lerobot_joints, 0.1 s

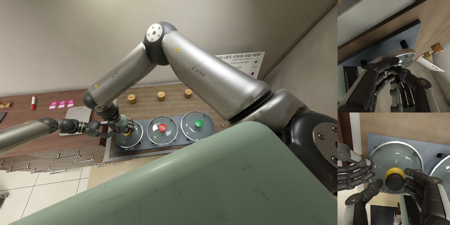R joints 98 -13 -122 84 -57 11 -78, 443 117 116, 1 0 -100, -5 -100 0, 48, tips 0 -33 145, 23 32 146, 0 32 146, -23 31 146. L joints 80 49 -125 81 -22 50 -89, 479 184 82, -21 -79 -57, 76 -50 42, 0, tips 0 12 144, 23 3 144, 0 -3 144, -23 -3 146. Torso joints 823. Base. Camera 115 -24 736, 47 -20 -86, -38 -92 0
{"right_j1.pos": 97.9, "right_j2.pos": -13.4, "right_j3.pos": -121.6, "right_j4.pos": 83.9, "right_j5.pos": -57.4, "right_j6.pos": 10.5, "right_j7.pos": -78.5, "right_grip.pos": 38, "right_thumb_x.pos": 0.0, "right_thumb_y.pos": -33.4, "right_thumb_z.pos": 144.5, "right_index_x.pos": 23.0, "right_index_y.pos": 32.1, "right_index_z.pos": 146.1, "right_middle_x.pos": 0.0, "right_middle_y.pos": 32.0, "right_middle_z.pos": 146.4, "right_ring_x.pos": -23.0, "right_ring_y.pos": 31.2, "right_ring_z.pos": 146.5, "left_j1.pos": 79.8, "left_j2.pos": 48.5, "left_j3.pos": -124.6, "left_j4.pos": 80.9, "left_j5.pos": -22.1, "left_j6.pos": 49.9, "left_j7.pos": -89.5, "left_grip.pos": 0, "left_thumb_x.pos": 0.0, "left_thumb_y.pos": 11.9, "left_thumb_z.pos": 144.1, "left_index_x.pos": 23.0, "left_index_y.pos": 2.7, "left_index_z.pos": 143.5, "left_middle_x.pos": 0.0, "left_middle_y.pos": -2.6, "left_middle_z.pos": 144.4, "left_ring_x.pos": -23.0, "left_ring_y.pos": -2.7, "left_ring_z.pos": 146.0, "t1.pos": 822.6, "forward.pos": 0.0, "left.pos": 0.0, "turn_left.pos": 0.0}

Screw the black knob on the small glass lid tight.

{"right_j1.pos": 98.2, "right_j2.pos": -13.4, "right_j3.pos": -122.0, "right_j4.pos": 84.3, "right_j5.pos": -56.8, "right_j6.pos": 10.7, "right_j7.pos": -105.6, "right_grip.pos": 38, "right_thumb_x.pos": 0.0, "right_thumb_y.pos": -33.5, "right_thumb_z.pos": 144.6, "right_index_x.pos": 23.0, "right_index_y.pos": 32.4, "right_index_z.pos": 145.8, "right_middle_x.pos": 0.0, "right_middle_y.pos": 32.0, "right_middle_z.pos": 146.4, "right_ring_x.pos": -23.0, "right_ring_y.pos": 30.8, "right_ring_z.pos": 145.8, "left_j1.pos": 79.4, "left_j2.pos": 48.3, "left_j3.pos": -124.6, "left_j4.pos": 80.7, "left_j5.pos": -22.0, "left_j6.pos": 49.8, "left_j7.pos": -89.4, "left_grip.pos": 0, "left_thumb_x.pos": 0.0, "left_thumb_y.pos": 9.5, "left_thumb_z.pos": 143.0, "left_index_x.pos": 23.0, "left_index_y.pos": -2.3, "left_index_z.pos": 146.1, "left_middle_x.pos": 0.0, "left_middle_y.pos": -6.3, "left_middle_z.pos": 146.7, "left_ring_x.pos": -23.0, "left_ring_y.pos": -2.3, "left_ring_z.pos": 145.8, "t1.pos": 822.5, "forward.pos": 0.2, "left.pos": 0.0, "turn_left.pos": 0.0}
